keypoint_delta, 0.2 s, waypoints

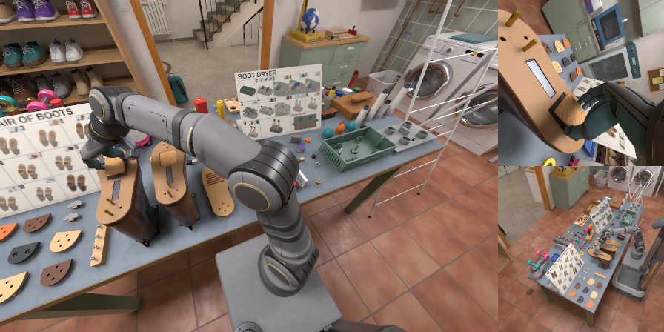R -375 346 302, -15 94 31, -93 -3 -37, 42, tips 12 12 104, 18 66 105, 3 66 105. Base. Head -22 50. Camera 552, 0 77 64, 100 0 0

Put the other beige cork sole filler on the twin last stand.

R498507500491500495519502507t500512498i500492499m500496499 B500500500 E500500
